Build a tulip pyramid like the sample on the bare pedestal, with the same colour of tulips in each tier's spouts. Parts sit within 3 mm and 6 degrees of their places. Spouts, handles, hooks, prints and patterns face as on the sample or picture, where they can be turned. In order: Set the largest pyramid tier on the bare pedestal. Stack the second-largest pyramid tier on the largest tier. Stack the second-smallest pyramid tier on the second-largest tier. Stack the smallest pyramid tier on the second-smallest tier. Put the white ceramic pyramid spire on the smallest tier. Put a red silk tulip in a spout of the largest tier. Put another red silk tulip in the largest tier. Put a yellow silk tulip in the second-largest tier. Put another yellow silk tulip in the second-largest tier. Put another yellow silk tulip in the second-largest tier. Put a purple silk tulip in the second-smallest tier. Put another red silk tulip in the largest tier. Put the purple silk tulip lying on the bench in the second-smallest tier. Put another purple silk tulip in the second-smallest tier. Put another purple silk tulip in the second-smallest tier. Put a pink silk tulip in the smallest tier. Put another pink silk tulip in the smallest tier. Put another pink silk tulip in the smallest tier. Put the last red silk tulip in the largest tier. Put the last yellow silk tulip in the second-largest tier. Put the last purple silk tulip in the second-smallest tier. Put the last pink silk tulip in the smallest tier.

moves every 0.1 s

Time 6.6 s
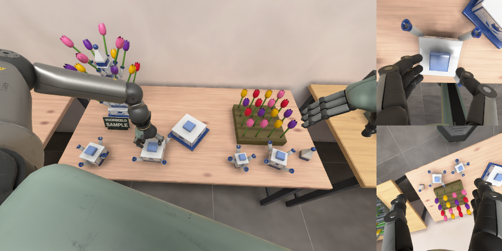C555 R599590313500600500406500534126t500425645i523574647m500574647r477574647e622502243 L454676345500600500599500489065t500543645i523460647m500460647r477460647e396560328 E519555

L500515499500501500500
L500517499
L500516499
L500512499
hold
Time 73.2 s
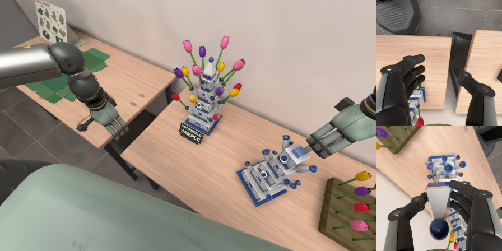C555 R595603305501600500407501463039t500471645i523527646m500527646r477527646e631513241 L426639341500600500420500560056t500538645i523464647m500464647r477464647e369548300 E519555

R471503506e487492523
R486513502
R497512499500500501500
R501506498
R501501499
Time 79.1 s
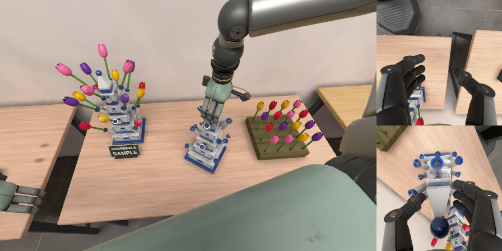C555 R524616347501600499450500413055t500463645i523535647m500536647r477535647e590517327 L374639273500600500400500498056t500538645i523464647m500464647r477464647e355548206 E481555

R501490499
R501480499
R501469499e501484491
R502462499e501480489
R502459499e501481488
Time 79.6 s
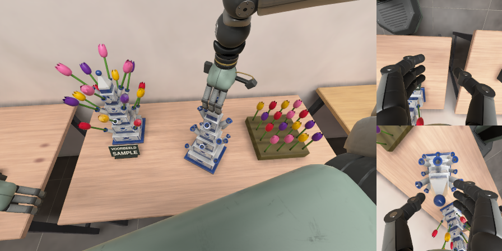C555 R524601347500600500450500413055t500463645i523535647m500536647r477536647e591511323 L374639273500600500400500498056t500538645i523464647m500464647r477464647e355548206 E481555

R507463502e503479485
R523479511501503502500e516488482
R539496520503505504500
R547509523504506504500
R548516523504506504500
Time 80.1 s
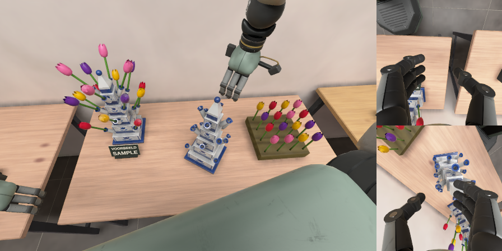C555 R541596355495600504444501417055t500463645i523536647m500536647r477536647e604510314 L374638273500600500400500498056t500538645i523464647m500464647r477464647e355548206 E481555

R546519523504506504500
R545519523505506504500
R544519522505506504500
R543519521504506504500
R543521521504506503500
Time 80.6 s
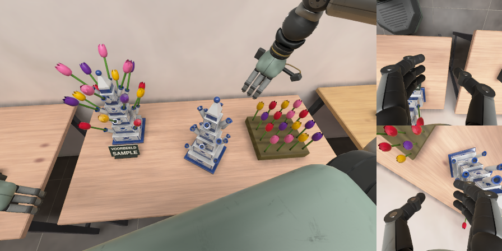C555 R562606367488599511436501423056t500463645i523536647m500536647r477536647e621527305 L374638273500600500400500498056t500538645i523464647m500464647r477464647e355548206 E481555

R544523522505506503500e518533487
R543524522505506504500e516534487
R543526521504507504500e513530488
R540526520505507504500
R539528519505506504500
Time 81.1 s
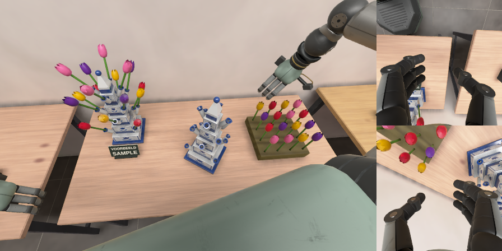C555 R588622380482596521426501432056t500463645i523536647m500536647r477536647e628544298 L374638273500600500400500498056t500538645i523464647m500464647r477464647e355548206 E481555

R538529519505506504500
R537531519504506504500
R536533518504506504500
R535535517504506504500e498510504 Le499499502
R531535515504505503500e496511507
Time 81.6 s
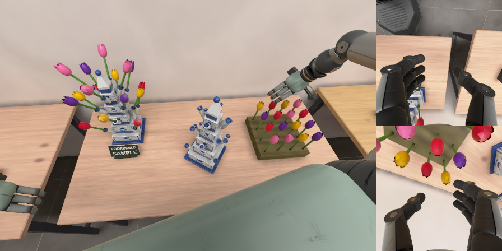C555 R608640391478593530419500441056t500463645i523536647m500536647r477536647e629548297 L374638273500600500400500498056t500538645i523464647m500464647r477464647e355547206 E481555

R524533511504504502500
R514526507503503502500
R506520502
R501509500
R500501499
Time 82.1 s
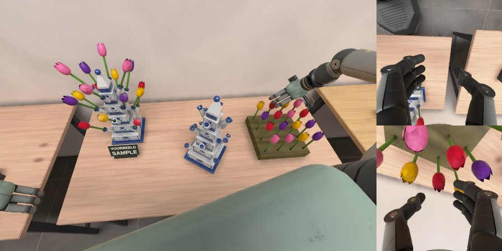C555 R614650394477591533418500443056t500463645i523536647m500536647r477536647e627551301 L374637273500600500400500498056t500538645i523464647m500464647r477464647e355547206 E481555

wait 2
R499499499
hold
R498499499
R497499499
hold
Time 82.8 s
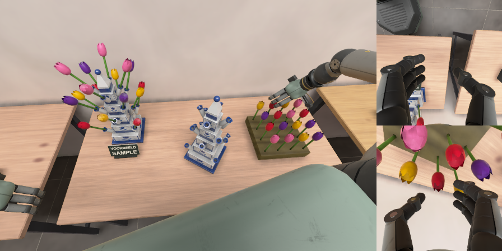C555 R613650394477591533418500443056t500463645i523536647m500536647r477536647e627551301 L374637273500600500400500498056t500538645i523464647m500464647r477464647e355547206 E481555

R499498499
hold
hold
R501505500
R501512501
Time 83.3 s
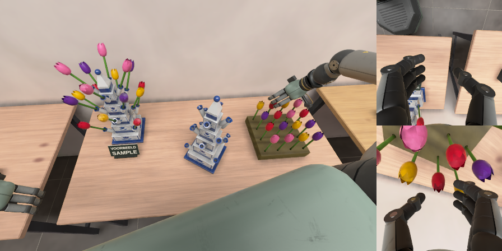C555 R613652394477591533418500443056t500463645i523536647m500536647r477536647e627551301 L374637273500600500400500498056t500538645i523464647m500464647r477464647e355547206 E481555

R501518500e494509507
R501522499e495512507
R501520499
R500514499
R500507498
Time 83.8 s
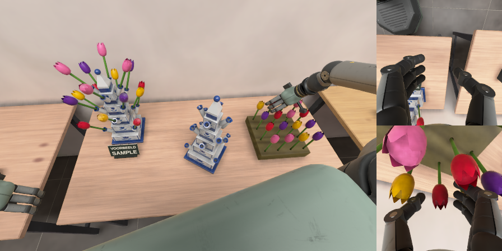C555 R613662394477591533418500443056t500463645i523536647m500536647r477536647e624555305 L374637273500600500400500498056t500538645i523464647m500464647r477464647e355547205 E481555

hold
hold
R500499499
hold
hold
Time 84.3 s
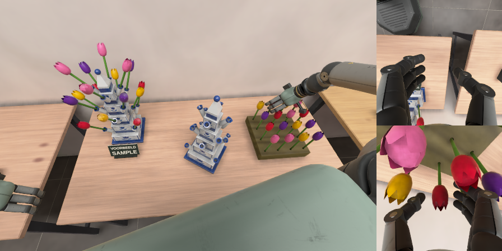C555 R613662394477591533418500443056t500463645i523536647m500536647r477536647e624555305 L374637273500600500400500498056t500538645i523464647m500464647r477464647e355547206 E481555

hold
hold
hold
R500498497t500504500i500497500m500497500r500497500
Rt500507500i500493500m500493500r500493500
Rt500510500i500490500m500490500r500490500
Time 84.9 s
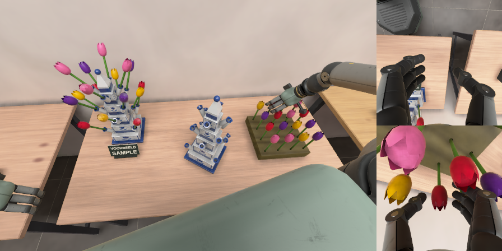C555 R613662394477591533418500443048t500467645i523531647m500532647r477532647e624555304 L374637273500600500400500498056t500538645i523464647m500464647r477464647e355547206 E481555

R500499498t500512500i500489500m500489500r500489500
Rt500512500i500488500m500488500r500488500
R500497499t500512500i500489500m500488500r500488500
R500489499t500503499i500499500m500498500r500499500
R500480499t500504498i500501499m500498498r500501499
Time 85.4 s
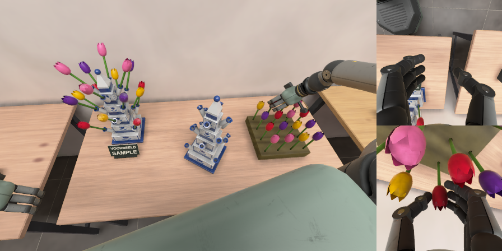C555 R613659394477591533418500443028t500477646i523519647m500523648r477519647e625554303 L374637273500600500400500498056t500538645i523464647m500464647r477464647e355547205 E481555

R499470500t500503498m500497498
R494464502499500500500t500507498i500496499m500492498r500497499
R480470511497500499500r500496500
R463480521495500498500t500507499
R454492527493500498500t500506499
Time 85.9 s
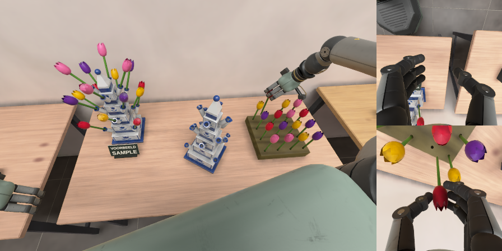C555 R605646399478593530417499444026t500479645i523516646m500523647r477517646e622551307 L374637273500600500400500498056t500538645i523464647m500464647r477464647e354547206 E481555

R451500528493500498500m500492498
R449501522492500498500
R448498515492500498500e455495539
R448492508493500497500
R446488503493500497500
